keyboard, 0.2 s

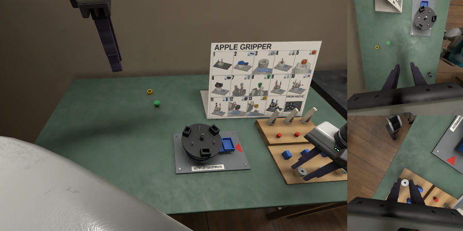R 398 465 177, 0 100 1, -45 -1 90, 28. L -149 204 363, 0 100 0, 25 0 -97, 39. Base. Camera 512, 0 76 66, 100 0 0

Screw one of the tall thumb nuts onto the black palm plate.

R> x28
